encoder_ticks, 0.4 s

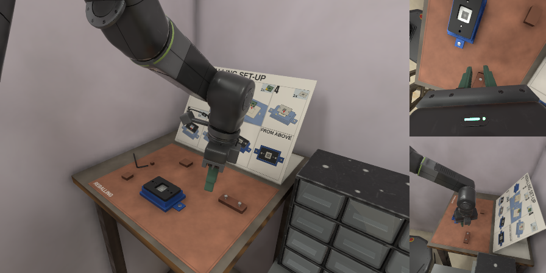R joints -31 46 74 11 63 73, 545 260 56, -12 13 -98, 74 67 0, 26. Torso joints 395. Base. Camera 276 -117 402, 50 75 -44, 83 -55 0
1698,2569,2885,2179,2766,2879,26,395,0,0,2048

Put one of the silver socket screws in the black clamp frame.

1693,2587,2901,2051,2704,2854,26,395,0,0,2048
